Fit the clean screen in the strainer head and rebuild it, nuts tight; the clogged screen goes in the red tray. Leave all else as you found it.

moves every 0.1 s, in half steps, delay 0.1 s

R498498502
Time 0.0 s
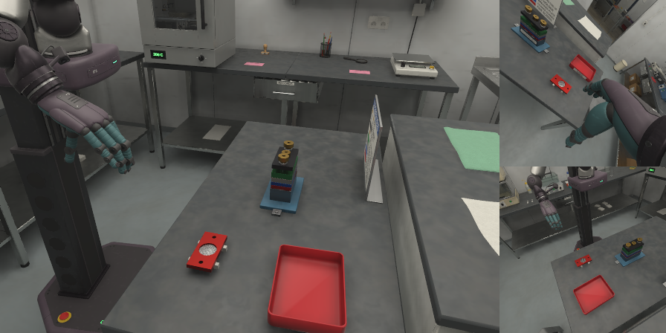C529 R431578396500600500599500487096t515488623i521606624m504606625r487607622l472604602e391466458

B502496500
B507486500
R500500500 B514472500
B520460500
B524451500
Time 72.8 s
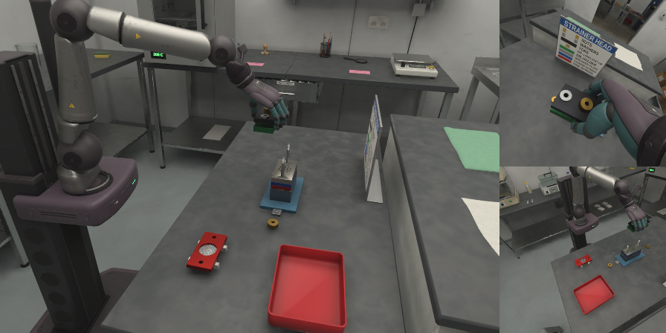C529 R514594490506597524597500477050t516515625i520580625m504580625r487579622l472578609e397527472

R459558568
R471582545
R484598520
R491606507
R496608500
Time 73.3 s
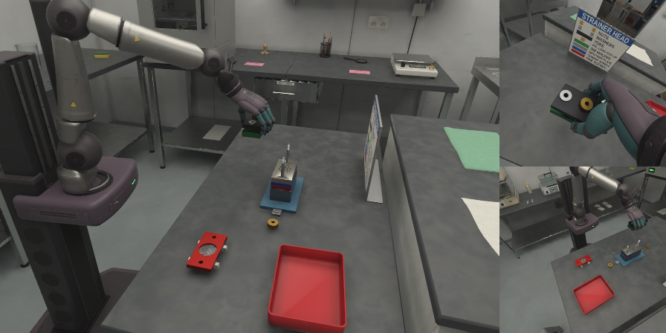C529 R506607504506597524597500477050t516515625i520580625m504580625r487579622l472578609e396527474

R496604500
R496588498
R496566498
R496536498
hold
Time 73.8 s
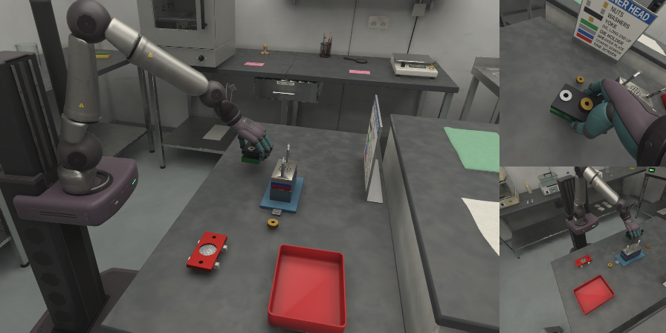C529 R506629504505597524597500477050t516515624i520580625m504580625r487579622l472578609e405529477

hold
hold
Rt500539488i501479496l499499500
hold
R498500498
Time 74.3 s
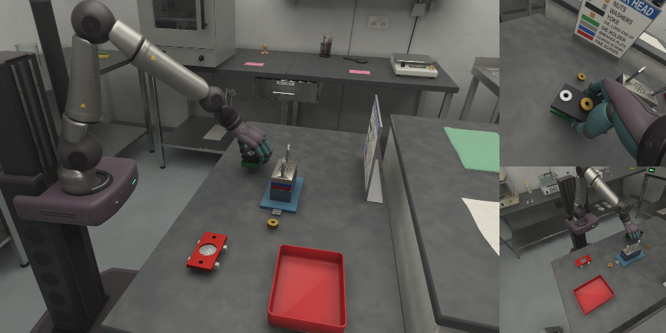C529 R506631504505597524597500477050t515515624i521580625m504580625r487579622l471579609e406529478

R498512498500498500500
R498524498500496500500
R496528498
R496526498
R496520498500498498500
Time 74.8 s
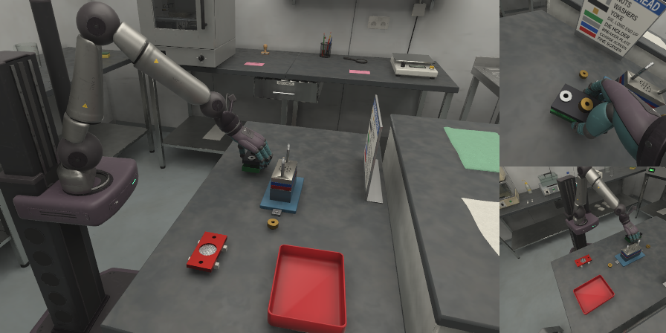C529 R506636504505597524598501479050t515515624i521580625m504580625r488580622l471579609e409530479

R498518500t500521496i500490499m500495499r500497499l500499500
Rt501500500i500499500m500499500r500499500l500499500
R498504500500500500500t500498500i500502500m500502500r500503500l500502500
Rt500497500i500504500m500504500r500505500l500505500
Rt500489499i500511500m500511500r500512500l500511500
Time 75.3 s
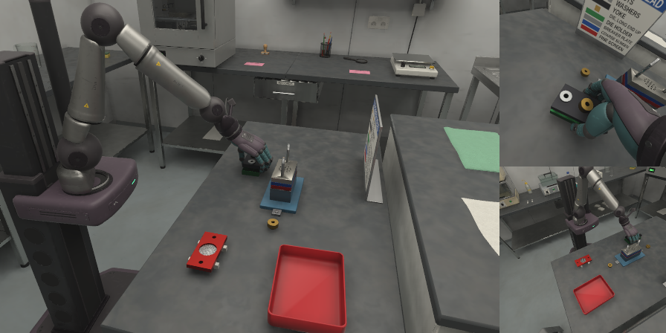C529 R506638504506597524598499479056t515512625i521582625m504582625r488581621l472582609e411531480

R496502498t500488499i500510500m500511500r500513500l501508500
Rt500494500i500503500m500510500r500512500
Rt500500501m500506500r500508500
Rt500503500m500505500
Rt500502500m500503500
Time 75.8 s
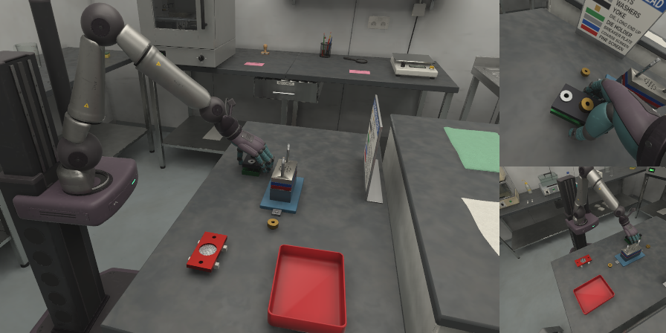C529 R506639504506597524598499479073t515504624i521589626m504595625r488597621l473590609e411531480

Rr500499500
Rm499500500r500498500
Rr499497500
Rm499499500r499497500
R496498498t500501500i500499500m500495501r500495500
R496482498r500494500
R496456500m500495500r500494500
R498420500t500501500m500501500
R498390498t500508500i500496500m500499500
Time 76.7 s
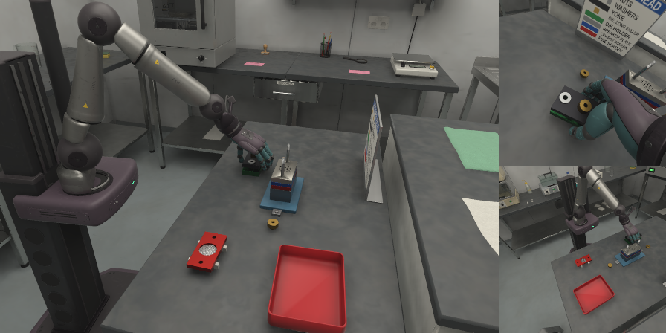C529 R506635504505597524598500479069t515505624i521588626m504590625r487589621l473590609e410530479

R498368498t500501500i499500500
R501358494i500501500m500496500
R508360479498500500500
R521370458496500502500t500498500
R538398428488500503500
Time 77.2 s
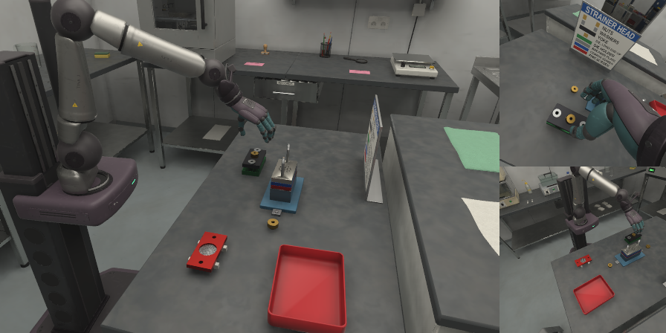C529 R507609503506597524598500479066t515507624i521588626m504588626r487588621l473590609e397527474

R552428403481500504500
R560460386477500506500
R565482378475500505500
R565500376473502505500
R565518378473502505500
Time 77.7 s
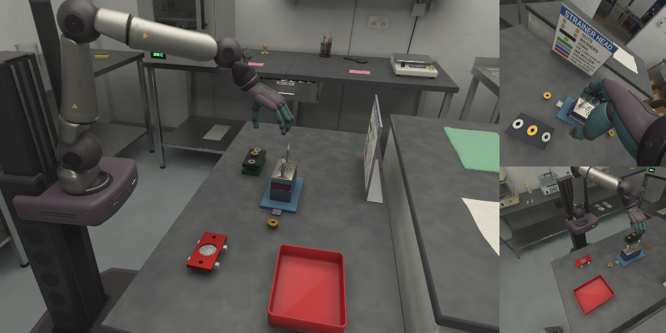C529 R520597479502600508598500479067t515506624i521588626m504588626r487588621l473590609e404528471

R550554403
R535588431490500501500
R516606461
R506604483498500500500
R499584492
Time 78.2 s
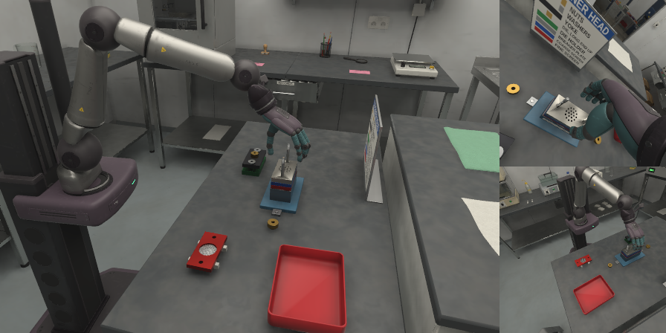C529 R527613465500600500598500478067t515506624i521588626m504588626r487588621l473590609e416532470

R498560498t500505500i500496500m500495500r500494500l500494501
R498536498
R498520500t500505500i500495500m500495500r500495500l500495500
Rt500505500i500495500m500495500r500495500l500497500
Ri500495500m500495500r500495500l500497500
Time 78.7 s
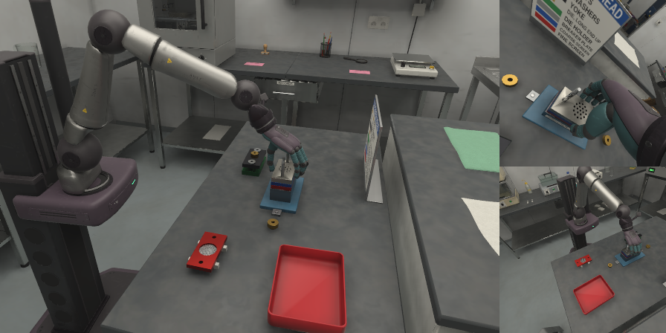C529 R527622465500600500598500478056t515511624i521582626m504581626r487581621l473583609e419533470

Rt500499500i500495500m500495500r500495500l500496500
Rt501506500i500497500m500498500r500499500l500495500
Rt502523497i500490499m500495499r500498500
Rt503537491i499484497m500492497r500496500
Rt503541488i499480496m500489497r500495499
Rt503541488i499478496m500486497l500498500
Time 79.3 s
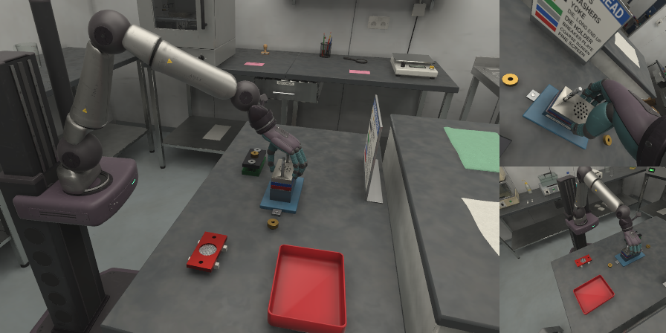C529 R527622465500600500598500478050t515514624i521579625m504579625r487579621l473576609e419533470

Ri500478495r501494499
Rl500498500
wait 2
R498480500
R498460500
R498434500
R498418498
R498408498
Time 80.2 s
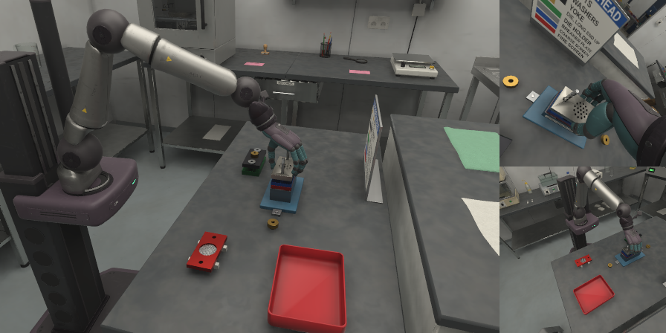C529 R527618465499600500598501478050t515514625i521579625m504579626r488578621l473575609e417533470

R496408500
R494410499
R484414502
R455434509
R424456518
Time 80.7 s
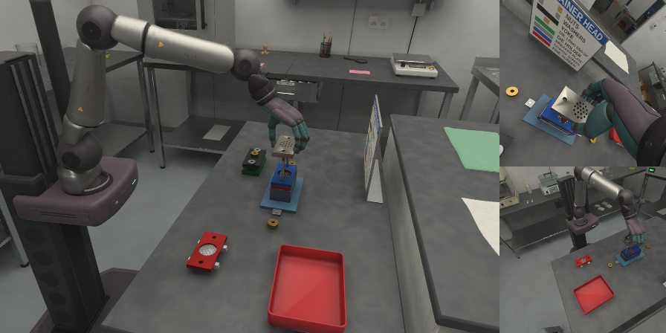C529 R526600466500600500598500478050t515514625i521579625m504579626r488578621l473575609e410530470

R391476527
R374490531498500500500
R372510533
R384534530
R416564519
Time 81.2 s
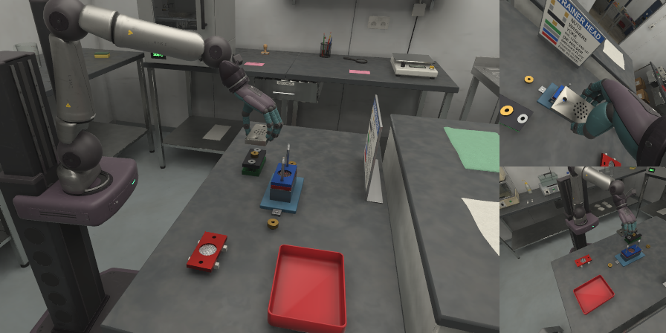C529 R507596471500600499598500478050t515514625i521579625m504579626r488578621l473575609e392526471

R449588511
R476604503
R490610501
R496610500
R498606500
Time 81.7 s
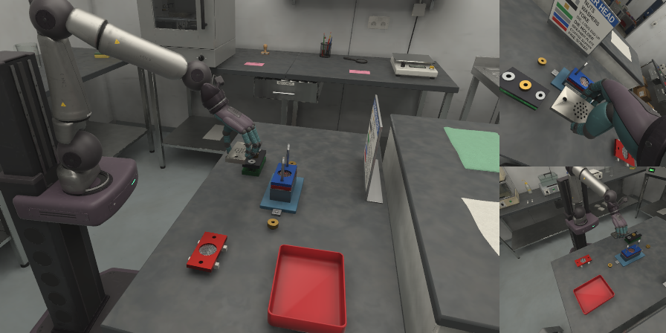C529 R496614473500600499598500478050t516514625i521579625m504579626r488578621l473575609e388526472

R498588500t501541487
R496566500
R496536498
R496514500
hold
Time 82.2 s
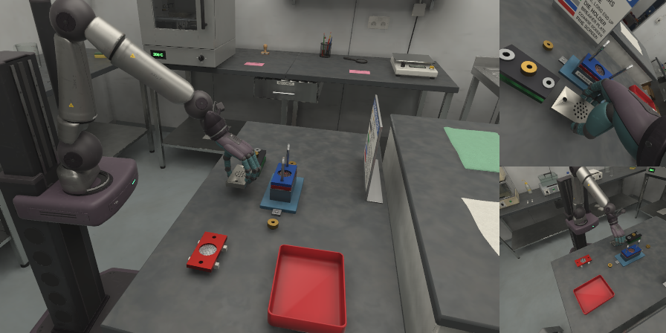C529 R496632473500600499598500478050t515514625i521579625m504579626r488578621l473575609e398527472

hold
hold
R498508498502498500500
R498518498
R498526498
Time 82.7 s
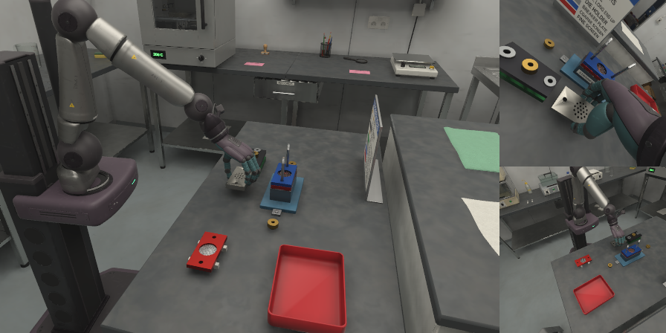C529 R496634474500600499598500479050t515514625i521579625m504579626r488578621l473575609e398527473

R498524498502498500500
R498520500
R498520498t500531492i500483497m501490497r500496500
Rt500511499i500494500m500497500r500499500
Rt500499500i500501500m500501500r500501500l500501500
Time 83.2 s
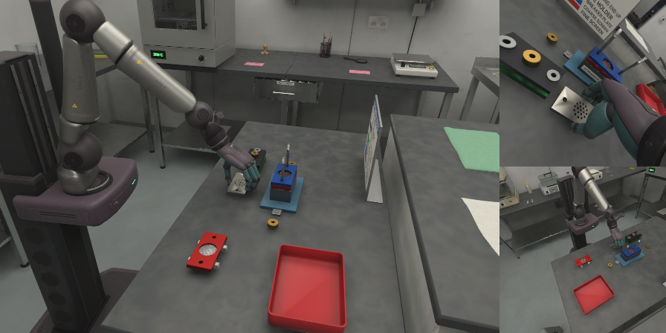C529 R496639473499600500598501480050t515514625i521579625m504579625r488579622l473575609e402528473

Rt500497500i500504500m500504500r500503500l500504500
Rt500496499i500506499m500506500r500505500l500506500
Rt500493499i500509500m500510500r500507500l500511500
Rt500496500i500504500m500509500r500504500
Rt500499500i500499500m500508500r500502500
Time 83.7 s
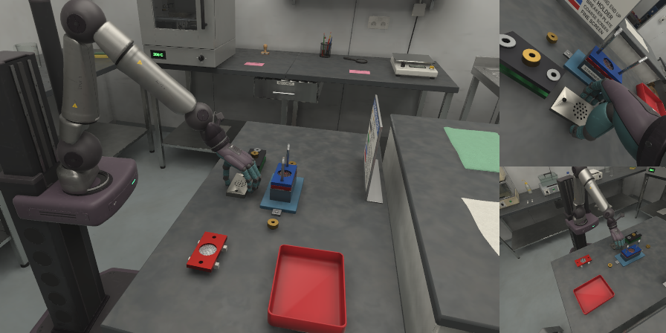C529 R496639473500600500598500480067t515506624i521588625m504587625r487585622l473587610e403528473

Rt500502500i500498500
hold
Rt500502500m500501500
hold
Rm500500501
Ri500499500m500499501
hold
R498492500t500498500i500502500m500501500r500503500l500503499
R498474500
R498446500
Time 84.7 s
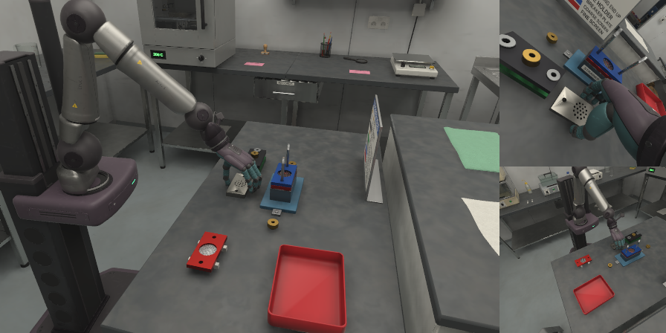C529 R496639473500600500598501480066t515507624i521586625m504590625r487587622l473589609e402528473

R498414498m500498500
R498388498m500497500
R498372500
R502366498
R512366497
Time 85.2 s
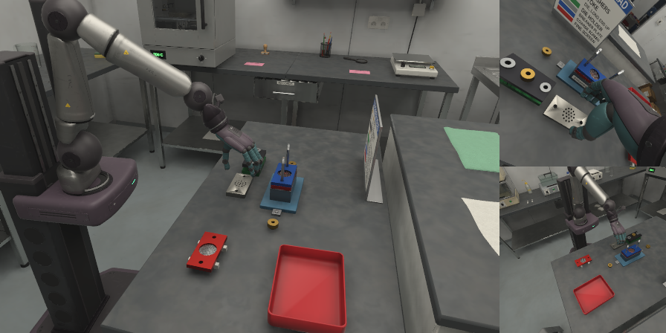C529 R496623473500600500598500479067t515506624i521587625m504588625r487588622l473590609e392526471

R535378490
R564398483500502500500
R593430474
R614460468
R618496466500502500500
